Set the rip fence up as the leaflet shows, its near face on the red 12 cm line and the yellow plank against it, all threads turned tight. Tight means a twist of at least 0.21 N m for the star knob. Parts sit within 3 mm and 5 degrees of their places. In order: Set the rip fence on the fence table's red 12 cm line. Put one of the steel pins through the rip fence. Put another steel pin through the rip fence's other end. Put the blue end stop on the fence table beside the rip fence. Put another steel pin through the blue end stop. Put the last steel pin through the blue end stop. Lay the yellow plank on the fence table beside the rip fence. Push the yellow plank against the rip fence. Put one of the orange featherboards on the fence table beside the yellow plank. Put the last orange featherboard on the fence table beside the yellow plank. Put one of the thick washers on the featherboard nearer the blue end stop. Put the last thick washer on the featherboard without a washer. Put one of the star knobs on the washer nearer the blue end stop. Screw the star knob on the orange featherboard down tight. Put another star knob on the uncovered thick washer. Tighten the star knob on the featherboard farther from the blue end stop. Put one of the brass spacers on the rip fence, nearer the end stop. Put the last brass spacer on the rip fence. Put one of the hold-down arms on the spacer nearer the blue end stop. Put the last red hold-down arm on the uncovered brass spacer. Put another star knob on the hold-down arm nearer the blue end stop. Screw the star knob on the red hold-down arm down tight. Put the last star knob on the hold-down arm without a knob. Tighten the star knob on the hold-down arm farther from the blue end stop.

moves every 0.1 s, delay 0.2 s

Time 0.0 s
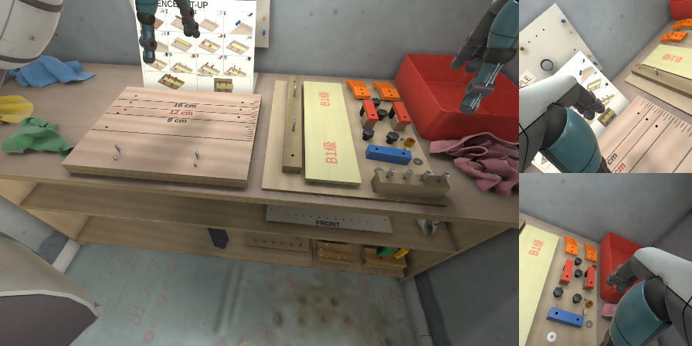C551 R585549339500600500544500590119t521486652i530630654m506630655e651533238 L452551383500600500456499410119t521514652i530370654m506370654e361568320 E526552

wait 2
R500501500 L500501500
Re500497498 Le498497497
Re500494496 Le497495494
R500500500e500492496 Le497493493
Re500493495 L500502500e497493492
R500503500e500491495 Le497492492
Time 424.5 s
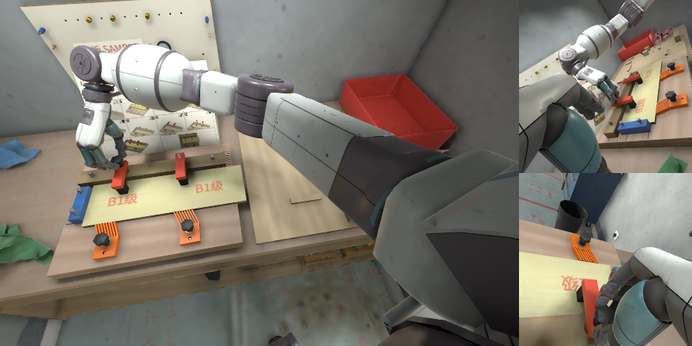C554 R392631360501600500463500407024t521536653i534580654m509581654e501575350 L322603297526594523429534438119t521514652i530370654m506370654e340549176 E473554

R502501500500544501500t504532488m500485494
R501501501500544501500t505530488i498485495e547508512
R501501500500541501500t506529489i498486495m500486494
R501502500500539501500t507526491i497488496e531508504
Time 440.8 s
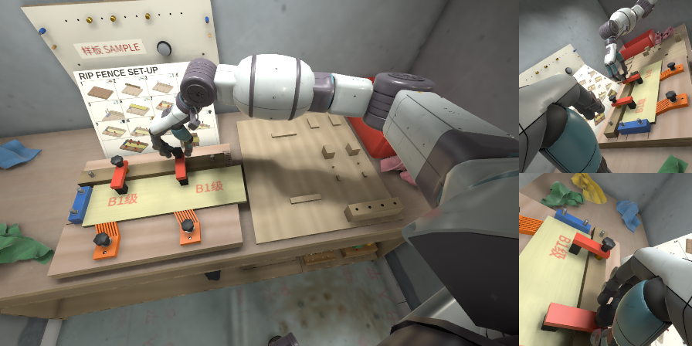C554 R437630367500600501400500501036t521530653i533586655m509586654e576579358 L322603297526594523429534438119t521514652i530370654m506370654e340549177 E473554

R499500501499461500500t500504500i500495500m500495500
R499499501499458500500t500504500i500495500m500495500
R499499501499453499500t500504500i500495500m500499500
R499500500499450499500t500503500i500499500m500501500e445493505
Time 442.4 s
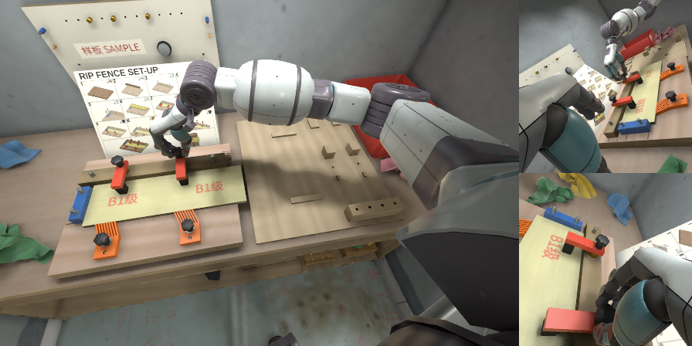C554 R436631367500600498403500524021t521538653i534579655m508580654e576584356 L322603297526594523429534438119t521514652i530370654m506370654e340549177 E473554

R499499499501546500500t503521493i498488496m499490496
R499499499501550499500t503520494
R499499499501553499500t502515495i498491497m500492497
R498499500502555499500t501506499i499496499m500497499e442521492
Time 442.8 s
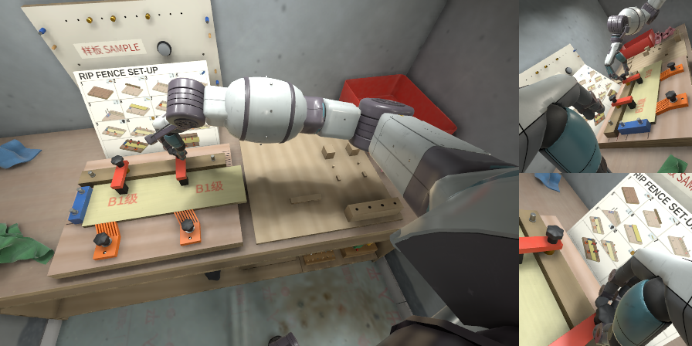C554 R436631367499600499437500577021t521538653i534579655m509580654e571591353 L322603297526594523429534438119t521514652i530370654m506370654e340549177 E473554

R498499500502551498500t500501500i500501500m501500500
R499498499501514498500t500501500m500501500
R500498499501472498500t501501500i500501500m500501500e527486508
R502498501501450499500t501500500i500501500m500501500
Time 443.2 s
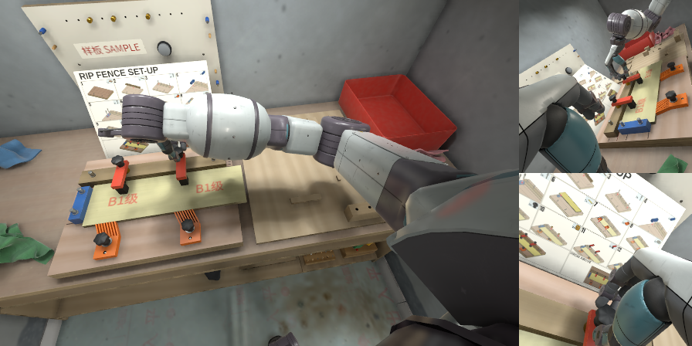C554 R436631367498600500503500600025t520535653i534580655m509581655e550601350 L322603297526594523429534438119t521514652i530370654m506370654e340549177 E473554

R503498501500445500500t500498500i500503500m500502500e554474510
R502500500499448501500t499495499i500506500m500506500
R501500501499451501500i499505500m500505500
R499499501499455501500t500497500m500502500
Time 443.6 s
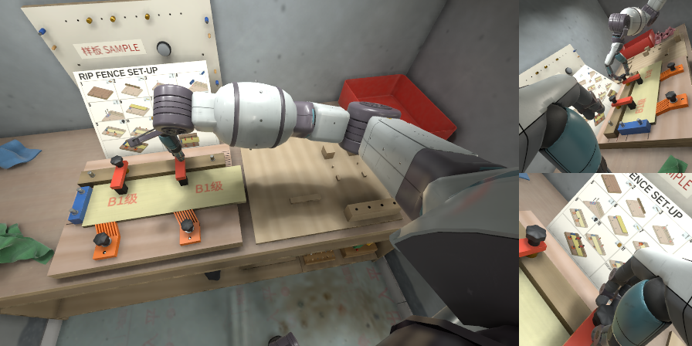C554 R436630367501600501438500578029t522534653i534583655m509583655e564594353 L322603297526594523429534438119t521514652i530370654m506370654e340549177 E473554

R500498502498459501500e516473509
R500499502498461501500i500499500
R500499502499462501500
R500500501499462501500
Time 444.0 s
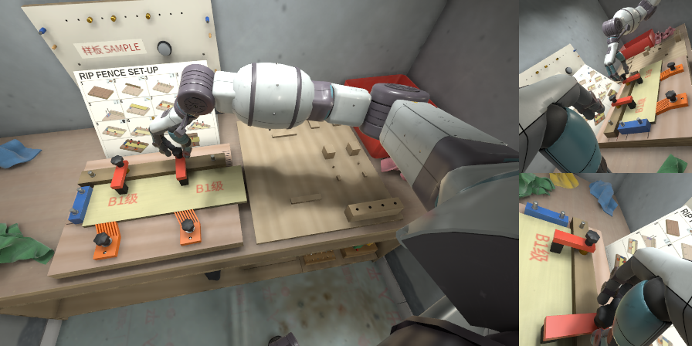C554 R437630367501600500403501525037t521530653i534587655m509586655e576584356 L322603297526594523430534438119t521514652i530370654m506370654e340549177 E473554

R499499501498463501500i500499500m500499500e485493505
R499499501498461500500t500504500i500495500m500496500
R499499501499458500500t500505500i500494500m500495500
R499500500499455500500i500494500m500495500
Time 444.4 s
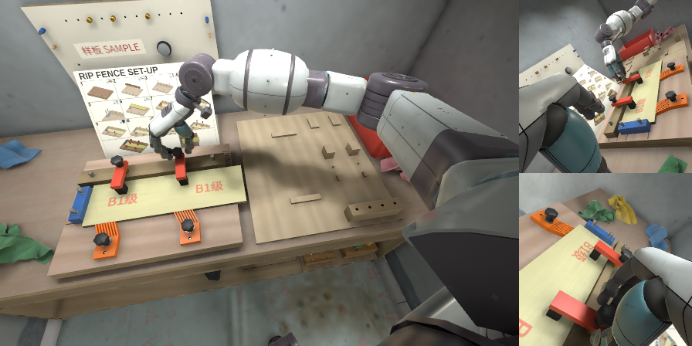C554 R437630367500600500405500470035t521530653i534585655m509586655e573579359 L322603297526594523429534438119t521514652i530370654m506370654e340549177 E473554

R498500501499450500500t500504500i500499500m500500499
R498499500500457499500t500504500m500501499e452493505
R499500500500495499500t500504500i500500499
R501501500500532499500t500507498i499493498m500495499e532501498
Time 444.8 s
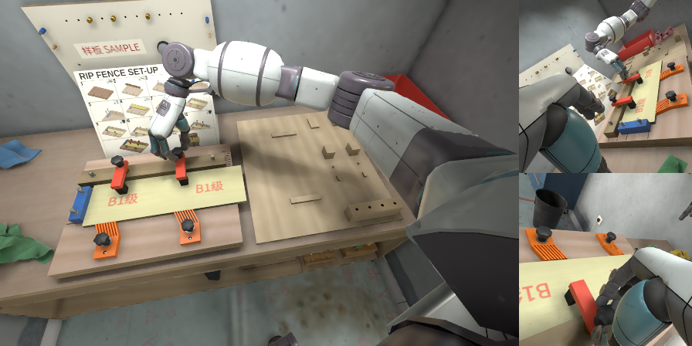C554 R436630368499600499444499417027t522535653i534582655m509583654e556579360 L322603297526594522429534438119t521514652i530370654m506370654e340549177 E473554

R503501499500546500500t501522493i498486496m499488496
R502499499500545501500t504533487i497480494m499483494
R500499499500542501500t506534486i497480493
R499499499500540501500t506533487m500484494e528506494
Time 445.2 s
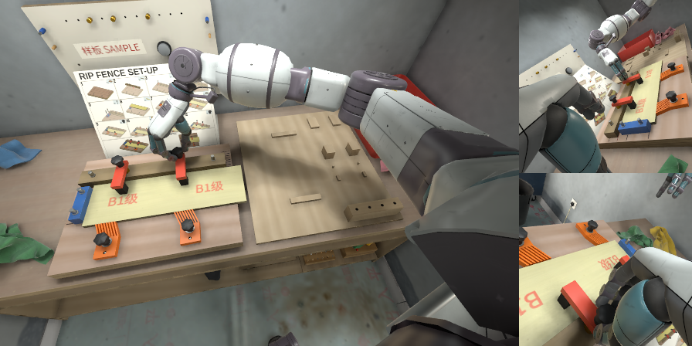C554 R436631368501600500416500446022t520538653i534580654m508580654e562579360 L322603297526594523429534438119t521514652i530370654m506370654e340549177 E473554

R499499498500538501500t506531488i497481494m500485494e520520489
R500499498500538501500t506530489m499486495
R500499499501538501500t506528490i498484495m499488495
R499499499501538500500t505525492i498485496m499489496
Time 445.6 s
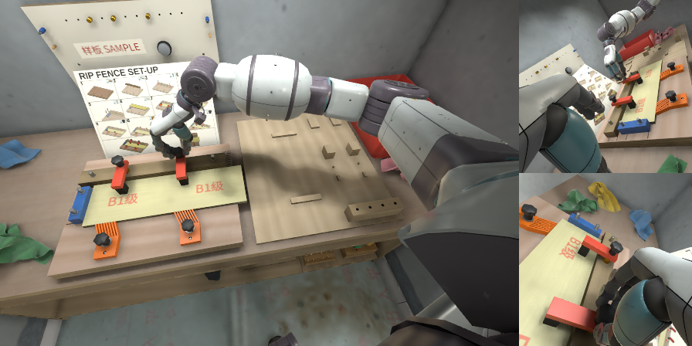C554 R437631367500600499400500501021t520538653i534579654m509580654e575582357 L322603297526594523430534438119t521514652i530370654m506370654e340549176 E473554

R499499499501541500500t504522493i498486496m500490496
R499500499501544500500t504521493m500491496
R499500499501547499500t504519494i497488496m500492497
R499500499501551499500t504518494
